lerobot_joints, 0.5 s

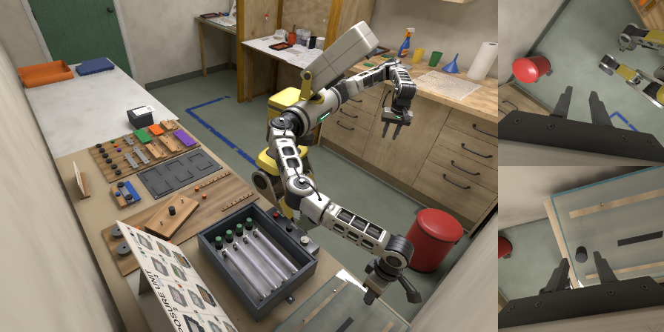R joints 85 45 -86 49 -93 87 14, 562 -418 77, 0 0 -100, -17 -99 0, 46. L joints 122 64 -105 129 -70 92 -5, 323 232 203, 0 -1 -100, -93 -37 0, 32. Torso joints 385. Base. Camera 551 -968 888, -51 58 -64, 75 66 1
{"right_j1.pos": 84.7, "right_j2.pos": 45.1, "right_j3.pos": -86.2, "right_j4.pos": 49.3, "right_j5.pos": -92.7, "right_j6.pos": 87.5, "right_j7.pos": 13.9, "right_grip.pos": 42, "left_j1.pos": 122.2, "left_j2.pos": 64.1, "left_j3.pos": -105.1, "left_j4.pos": 129.0, "left_j5.pos": -70.4, "left_j6.pos": 92.2, "left_j7.pos": -5.0, "left_grip.pos": 30, "t1.pos": 384.5, "forward.pos": 0.0, "left.pos": 0.0, "turn_left.pos": 0.0}

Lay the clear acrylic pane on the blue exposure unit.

{"right_j1.pos": 80.9, "right_j2.pos": 44.1, "right_j3.pos": -86.4, "right_j4.pos": 47.4, "right_j5.pos": -92.8, "right_j6.pos": 83.5, "right_j7.pos": 13.1, "right_grip.pos": 25, "left_j1.pos": 122.2, "left_j2.pos": 64.1, "left_j3.pos": -105.1, "left_j4.pos": 128.9, "left_j5.pos": -70.4, "left_j6.pos": 92.1, "left_j7.pos": -5.0, "left_grip.pos": 30, "t1.pos": 384.6, "forward.pos": 0.0, "left.pos": 0.0, "turn_left.pos": 0.0}
